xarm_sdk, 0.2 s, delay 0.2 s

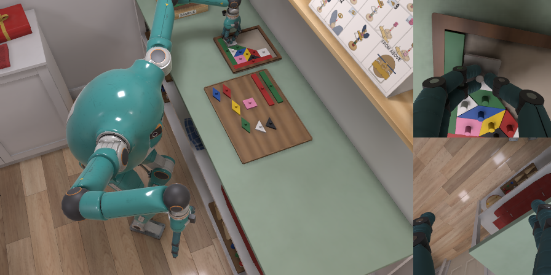R 407 -452 247, 0 0 -100, 0 100 0, 126, tips 0 -75 146, 12 74 147, -12 74 147. L 308 658 38, 0 0 -100, 72 70 0, 3, tips 0 11 145, 12 -10 146, -12 -8 146. Base. Camera 620 -884 1443, -16 54 -82, 96 26 -1
right.set_servo_cartesian([407.1, -452.1, 246.9, -180.0, 0.0, 180.0])
right.set_gripper_position(850)
right.move_thumb(0.0, -74.9, 145.6)
right.move_index(11.5, 73.6, 146.7)
right.move_middle(-11.5, 73.6, 146.7)
left.set_servo_cartesian([308.0, 658.3, 38.4, -180.0, -0.2, 134.1])
left.set_gripper_position(18)
left.move_thumb(0.0, 10.9, 144.8)
left.move_index(11.5, -9.5, 146.2)
left.move_middle(-11.5, -8.1, 146.1)
base.move(0.0, 0.0, 0.0)

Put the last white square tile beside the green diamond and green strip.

left.set_servo_cartesian([307.4, 655.6, 33.6, -180.0, -0.1, 134.1])
left.set_gripper_position(8)
left.move_thumb(0.0, 10.1, 144.4)
left.move_index(11.5, -8.7, 145.8)
left.move_middle(-11.5, -7.7, 145.9)
